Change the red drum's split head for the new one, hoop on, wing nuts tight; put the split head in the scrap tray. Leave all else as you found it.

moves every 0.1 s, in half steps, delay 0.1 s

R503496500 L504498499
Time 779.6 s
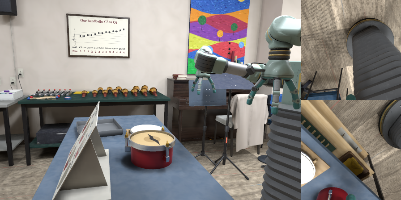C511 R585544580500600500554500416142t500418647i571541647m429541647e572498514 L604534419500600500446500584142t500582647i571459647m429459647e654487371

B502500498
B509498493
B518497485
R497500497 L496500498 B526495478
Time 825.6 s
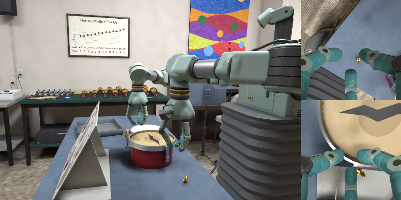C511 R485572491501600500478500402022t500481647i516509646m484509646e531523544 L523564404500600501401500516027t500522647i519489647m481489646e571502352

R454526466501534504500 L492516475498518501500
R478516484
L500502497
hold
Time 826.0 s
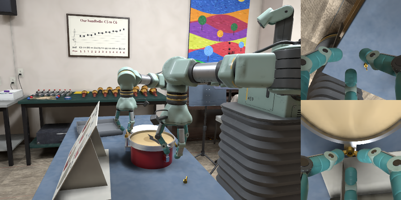C511 R475577484501600500455501411022t500481647i516509646m484509646e528525531 L520567399500600500404500528027t500522647i519489647m481489646e572503350

hold
hold
hold
hold
hold
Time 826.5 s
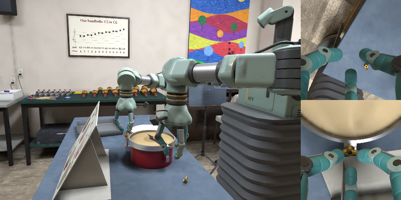C511 R475577484500600500454500411022t500481647i516509646m484509646e528525530 L520567399500600500404500529027t500522647i519489647m481489646e572503350

L503496503
hold
hold
R508504493499484498500 Lt500503500i502498500m498499500
R512512490499472498500 L503498500t500504500i503498500m497498500
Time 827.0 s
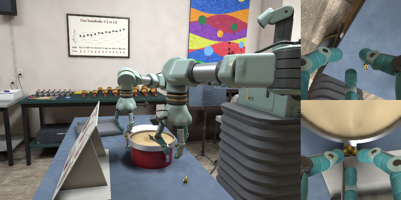C511 R475577484500600500455500411022t500481647i516509646m484509646e528525530 L520567399500600500404500529027t500522647i519489647m481489646e572503351

R514524488499472498500 Lt500505500i505497500m495497500
R510528494500480500500 Li503498500m497498500
R507526499500476500500 Lt500505500i505497500m495497500
R505520503500462500500 Li503498500m497498500
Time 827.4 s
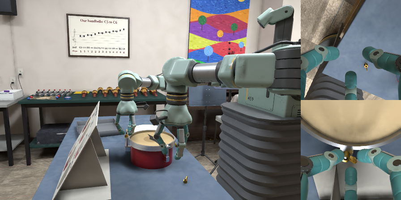C511 R476581482501600500467500406022t500481647i516509646m484509646e528527530 L520567399500600500404500529037t500527647i523486647m477487646e572503351

R505512506498426501500 Lt500505500i505497500m495497500
R507504508498392501500 Li503498500m497498500
R506500510498368501500 Lt500505500i505497500m495497500
R505498512498356501500 Li503498500m497498500
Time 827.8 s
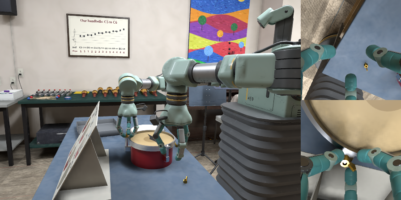C511 R476584483500600500507500400022t500481647i516509646m483509647e528527531 L520567399500600500404500529048t500532647i528484647m472484647e572503351

R502498514500352500500 Lt500506500i505497500m495497500
R501498513500350500500 Lt500503500i503499500m497498500
R496498511500350500500 Lt500505500i505497500m495497500
R495496510498350501500 Li503498500m497498500
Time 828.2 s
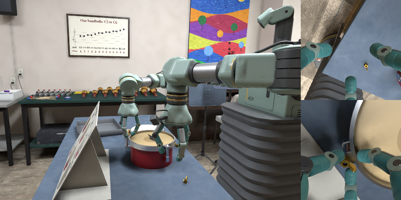C511 R477584485501600500577499436022t500481647i516509646m483510647e528523533 L520567399500600500404500529059t500538647i532481647m468481647e572503351

R494496508498350501500 Lt500506500i505497500m495497500
R492496507498350501500 Lt500503500i503498500m497498500
R493498504498348501500t500499500 Lt500506500i505497500m495497500
R491496502500348500500 Lt500503500i503498500m497498500
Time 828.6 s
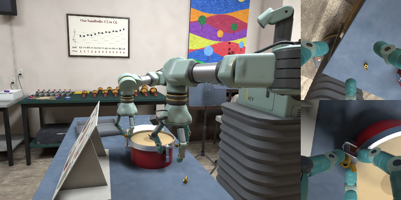C511 R475584486500600500599500512022t500482646i516509646m483510647e528520534 L520567399500600500404500529069t500543647i537479647m463479647e572503351

R492496499500348500500t500498500 Lt500506500i506497500m494497500
R492496497500350500500 Lt500503500i503498500m497498500
R492496494498350501500 Lt500506500i506497500m494497500
R493498492498350501500m502500500 Lt500503500i503498500m497498500
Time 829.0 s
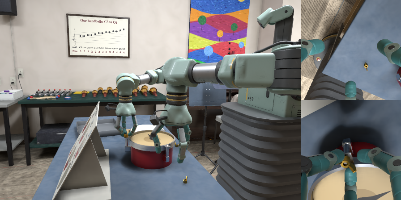C511 R473584486501600500559500581022t500481646i516509646m482510647e528516532 L520567399500600500404500529080t500548647i542476647m459476647e572503351

R495498491498350501500t500499501 Lt500506500i506497500m494497500
R499498490498348501500 Lt500504500i503498500m497498500
R501498489498348501500m503500499 Lt500506500i505497500m495497500
R504498489498348501500
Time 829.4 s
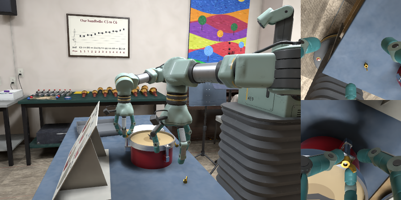C511 R472584485500600500481500598023t500481647i516509646m482510647e527514529 L520567399500600500404500529091t500554647i547473647m454473647e572503351

R504498489500350500500 Lt500506500i505497500m495497500
R506496489500354500500 Lt500504500
R506496492500376500500 Lt500506500i505497500m495497500
R508496493498410501500 Lt500502500i503498500m497499500
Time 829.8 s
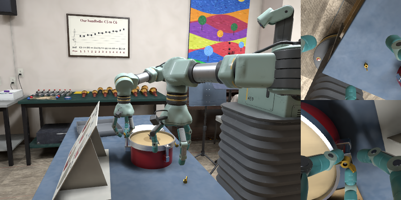C511 R472584483501600500416501555023t500480647i516509646m483510647e527512527 L520567399500600500404500529103t500560647i551470647m449470647e572503351

R506498498498478501500e498512494 Lt500505500i505497500m495497500
R504494499500546500500t500501500m503500499 Lt500502500i502499500m497499500
R503482500500604500500 Lt500505500i505497500m495497500
R503470500500638500500
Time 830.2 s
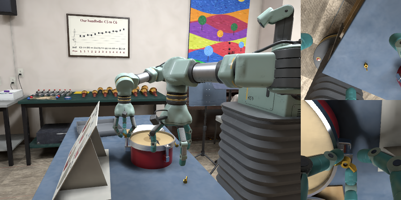C511 R473583483501600499411501545022t500480647i516509646m483510647e527512527 L520567399500600500404500529112t500564647i555468647m444468647e572503351

R504462502500654500500
R505462503502660499500
R505472503502660499500m499500500
R505482503502662499500
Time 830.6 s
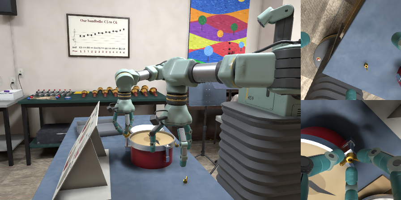C511 R473578482501600499472501596021t500481647i516509646m485510646e527511528 L520567399500600500404500529119t500567647i559466647m441466647e572503350

R505492503500662500500
R505496503500662500500
R505498503501662502500m499500500
R505498503502662499500e499522493
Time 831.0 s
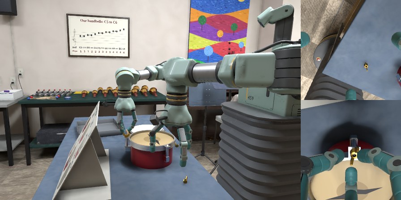C511 R473577483500600499556500583021t500481647i516509646m484510646e527512529 L520567399500600500404500529119t500567647i559466647m441466647e572503350

R505498503502662499500
R505498503500662500500
R504496502500662500500
R504496502500662500500
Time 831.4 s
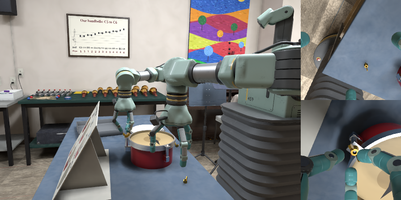C511 R473577483500600500600500509022t500481647i516509646m484510646e527515529 L520567399500600500404500529119t500567647i559466647m441466647e572503351

R505496503500662500500
R505498503502662499500e501526492
R505498503502660499500
R507498502502660499500
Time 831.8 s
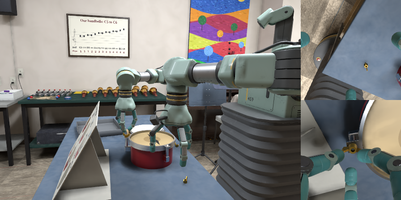C511 R474577484500600500571500429022t500481647i516509646m484510646e527517530 L520567399500600500404500529119t500567647i559466647m441466647e572503351

R506498500500662500500
R506496500500662500500
R505498503500662500500
R505498503500662500500
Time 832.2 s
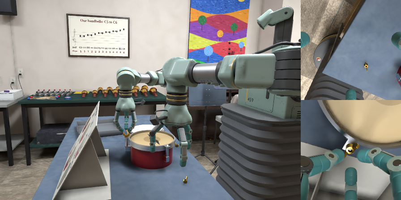C511 R474577484500600500491500400022t500481647i516509646m484510646e527521530 L520567399500600500404500529119t500567647i559466647m441466647e572503351

R505498503500662500500e500534484
R505498503500654500500
R504498502500612500500
R504498502500566500500
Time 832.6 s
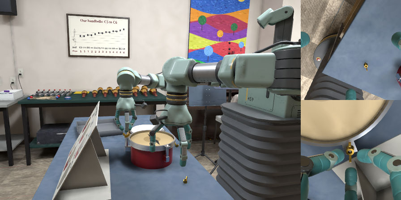C511 R474577484500600500419500442022t500481647i516509646m484510646e528526530 L520567399500600500404500529119t500567647i559466647m441466647e572503351

hold
hold
hold
hold
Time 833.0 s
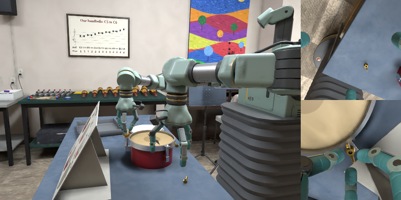C511 R474577484500600500409500459022t500481647i516509646m484510646e528527530 L520567399500600500404500529119t500567647i559466647m441466647e572503351

R510504505500504500500
R516514510500508500500
R516524510
R512530505500502500500
R507526505500486500500
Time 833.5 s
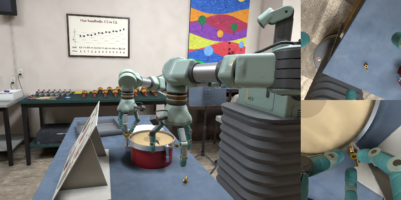C511 R476580485500600500408500462022t500481647i516509646m484510646e529529532 L520567399500600500404500529119t500567647i559466647m441466647e572503351

R503520503500464500500
R500512506500424500500
R497504508500386500500
R494500508500358500500
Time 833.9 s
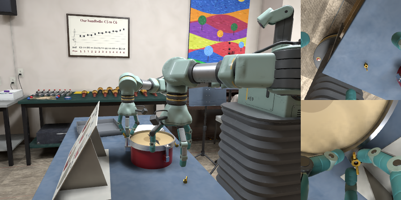C511 R476583486501600500419500441022t500481647i516509646m483509646e529531532 L520567399500600500404500529119t500567647i559466647m441466647e572503351

R492496507500344500500m500501501
R490498504500340500500
R490496501498338501500
R490498498498338501500
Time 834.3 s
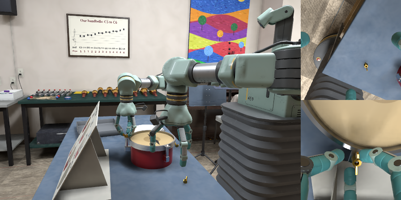C511 R474584487501600500489500401023t500481647i517511647m483508647e528526533 L520567399500600500404500529119t500567647i559466647m441466647e572503351

R492498497498338501500i499498499m501502500
R492498494500338500500
R493496492500336500500i498498499
R496496490500336500500m501502500
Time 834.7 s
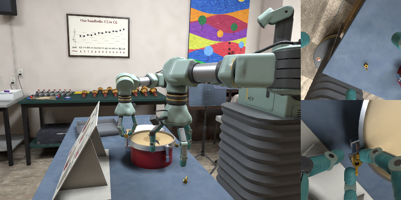C511 R473584486501600500570500428023t500481647i517511647m483509647e528522531 L520567399500600500404500529119t500567647i559466647m441466647e572503351

R499496490498336501500i498497499m501502500
R501498489498338501500
R504498489498338501500
R506498489500338500500
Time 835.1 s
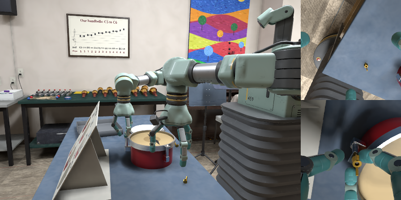C511 R472584484501600500600499509023t500481647i517511647m483510647e527519529 L520567399500600500404500529119t500567647i559466647m441466647e572503351

R511498491500338500500i499496500e499492487
R512496492500338500500i499496500e501496489
R513498494498336501500
R516496497500336500500m502501499
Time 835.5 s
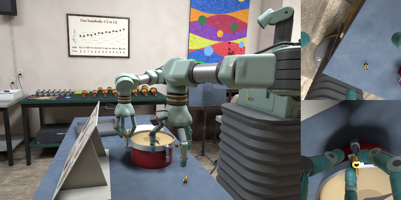C511 R473584482500600500557499582022t500481647i516509647m483510647e527517527 L520568399500600500404500529119t500567647i559466647m441466647e572503351

R516498500500336500500
R515496502500338500500i500498499
R515496505499338498500
R512498508499338498500m502501500
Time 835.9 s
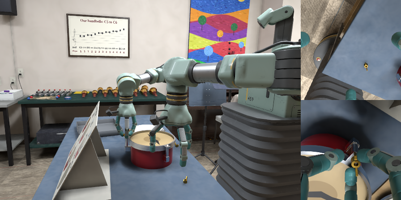C511 R475584482500600501472499596022t500481647i516508647m483510646e527514529 L520567399500600500404500529119t500567647i559466647m441466647e572503351

R511496509500342500500
R509496508500366500500
R507496508500406500500i500500499
R505496506500478500500
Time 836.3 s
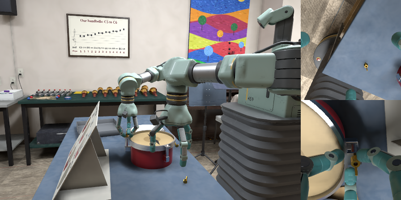C511 R476583483500600500411500546021t500481647i516508646m483509647e527512530 L520567399500600500404500529119t500567647i559466647m441466647e572503351

R503494503500546500500m502502500
R504482502500604500500i499500500
R503470500500636500500i500501501
R503462500500652500500m499500500
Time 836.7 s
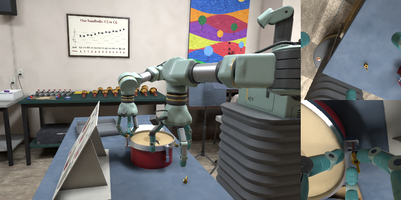C511 R476582484500600500423500564021t500481647i516508646m485511647e528511531 L520567399500600500404500529119t500567647i559466647m441466647e572503351

R501462502500658500500m499499500
R501472502500662500500e500512497
R501482502500662500500m499499500e499518496
R501494502500662500500
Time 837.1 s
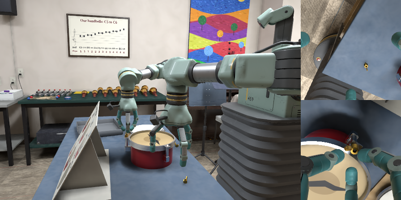C511 R476577484500600500498500600022t500481647i517509647m484510647e528510532 L520567399500600500404500529119t500567647i559466647m441466647e572503351

R500496503501662502500
R501498502501662502500
R501496502501662502500
R501498502500662500500
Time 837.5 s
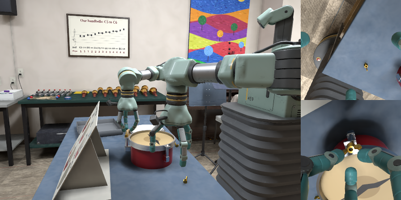C511 R476577484500600500576500565022t500481647i517509647m484510647e528513532 L520567399500600500404500529119t500567647i559466647m441466647e572503351

R501498502500662500500
R500498500500662500500
R500498500500662500500
R500498500500660500500
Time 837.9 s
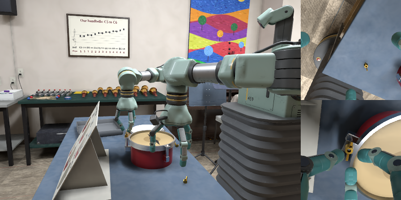C511 R475577484500600500599500483022t500481647i517509647m484510647e528515532 L520567399500600500404500529119t500567647i559466647m441466647e572503351

R501498502500662500500e498530486
R501496502500662500500 Le494506505
R501498502500662500500
R500498503500662500500
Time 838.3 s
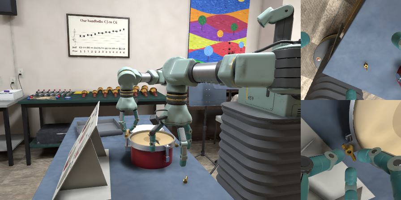C511 R475577484500600500550500413022t500481647i517509647m484510647e528519532 L520567399500600500404500529119t500567647i559466647m441466647e572503351

R498498501500662500500
R500496500500662500500
R501498502500660500500
R501496502500660500500
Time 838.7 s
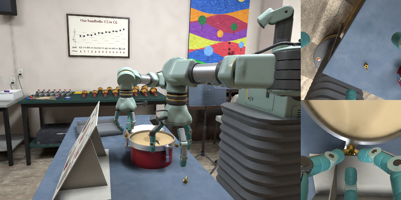C511 R474577484500600500465500406022t500481647i517509647m484510647e528524531 L520567399500600500404500529119t500567647i559466647m441466647e572503350

R501498502500654500500
R501498502500614500500
hold
hold
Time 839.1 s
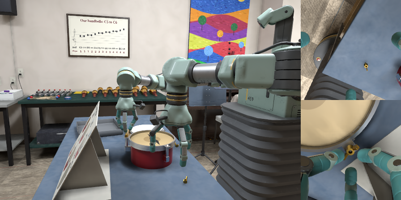C511 R474577484500600500410500456022t500481647i517509647m484510647e528527530 L520567399500600500404500529119t500567647i559466647m441466647e572503350

R503496500500508500500
hold
hold
R497504505501504502500
R491512511501506502500
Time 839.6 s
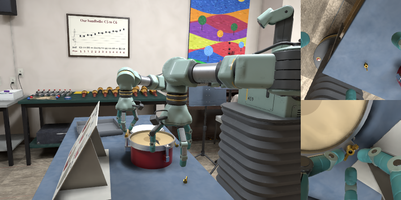C511 R474577484500600500407500463022t500481647i517509647m484510647e528528529 L520567399500600500404500529119t500567647i559466647m441466647e572503350

R491524511
R495528507500500500500
R500528503500486500500
R500520500500464500500
